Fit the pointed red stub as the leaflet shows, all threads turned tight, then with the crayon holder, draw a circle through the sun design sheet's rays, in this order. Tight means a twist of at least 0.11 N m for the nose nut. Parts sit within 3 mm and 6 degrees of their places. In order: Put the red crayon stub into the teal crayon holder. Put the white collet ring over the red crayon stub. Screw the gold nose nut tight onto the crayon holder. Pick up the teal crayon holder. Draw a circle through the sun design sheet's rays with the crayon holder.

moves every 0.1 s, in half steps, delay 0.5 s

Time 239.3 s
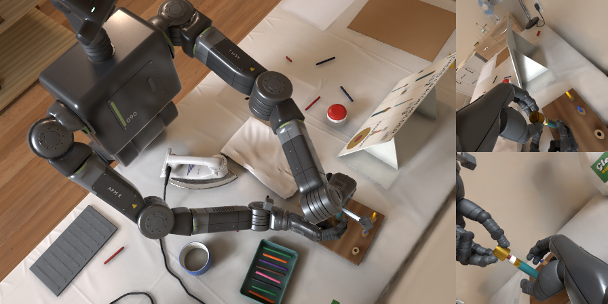C560 R540801365591500542542500409035t515522624i524572625m506572625r490540566l478539560e416771359 L540782366500600501445501416017t515470625i523437625m507439626r490458557l478459552e499728418

hold
hold
hold
hold
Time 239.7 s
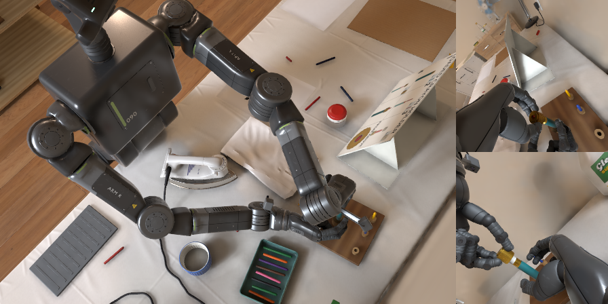C560 R540801365591500542542500409035t515522624i524572625m506572625r490540566l478539560e416771359 L540784366500600501445501416017t515470625i523437625m507439625r490458557l478459552e498729418

hold
L498484501
L498470501
L498462501
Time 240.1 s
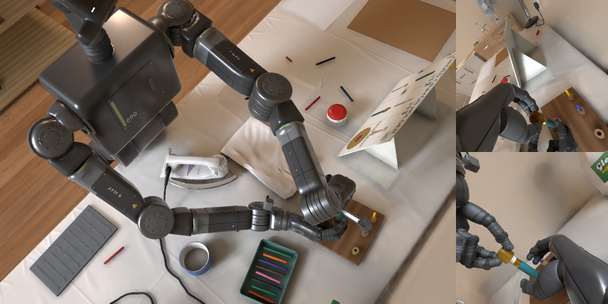C560 R540801365591500542542500409035t515522624i524572625m506572625r490540566l478539560e416771359 L540784366500600501445501417017t515470625i523437625m507439626r490458557l478459552e498729418

L497468503
L499478503
hold
hold
hold
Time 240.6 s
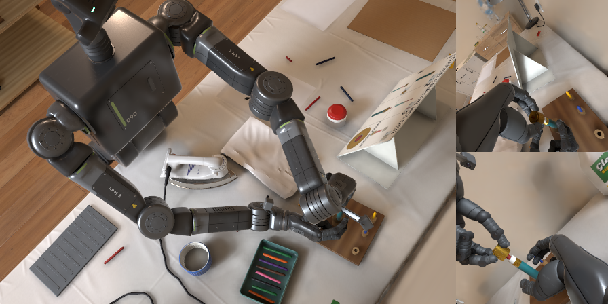C560 R540801365591500542542500409035t515522624i524572625m506572625r490540566l478539560e416771359 L540780366500600501445501417017t515470625i523437625m507439626r490458557l478459552e499728418

hold
L496498501t501492498m499503500
hold
hold
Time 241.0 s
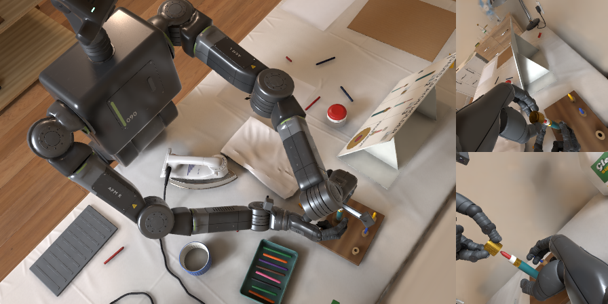C560 R540801365591500542542500409035t515522624i524572625m506572625r490540566l478539560e416771359 L540777366500600501445501416017t515470625i523437625m507439626r490458557l478459552e500727419

Lt501494498i500503499m500502499
Lr500500501l500500501
hold
Lr500501502
L499500503501500504500
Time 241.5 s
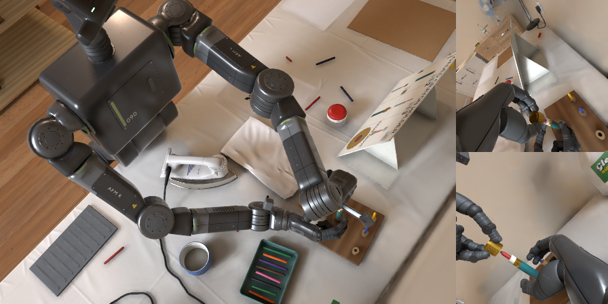C560 R540801365591500542542500409035t515522624i524572625m506572625r490540566l478539560e416771359 L540777366500600501445501416017t515469625i523437625m506439626r490458557l478459552e500727419

L501504502503500508500
L500508500503500508500
L498510501
L496510501
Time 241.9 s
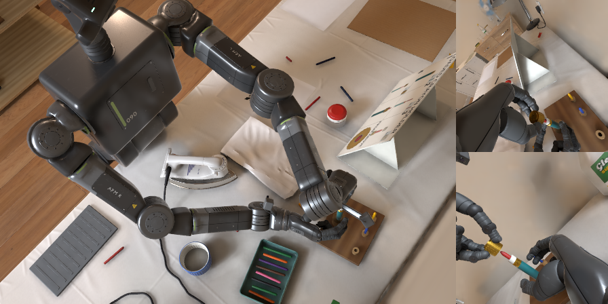C560 R540801365591500542542500409035t515522624i524572625m506572625r490540566l478539560e416771359 L540777366500600501445501416017t515469624i524436625m506439626r490458558l478459553e500727419

L499510503
L499508503
L498508501
L496508501500500500500
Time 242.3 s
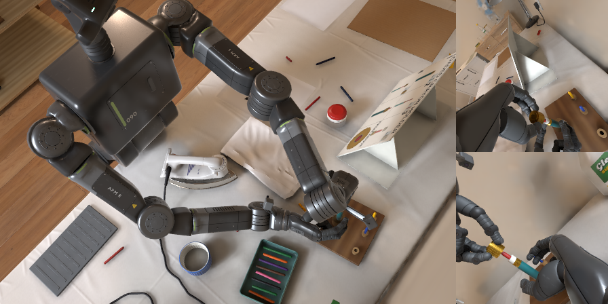C560 R540801365591500542542500409035t515522624i524572625m506572625r490540566l478539560e416771359 L540779366496600502445500417017t515469624i524436625m506439626r490459559l478459553e498726417

L496510501
L496510501e496496495
L498510501
L498508501
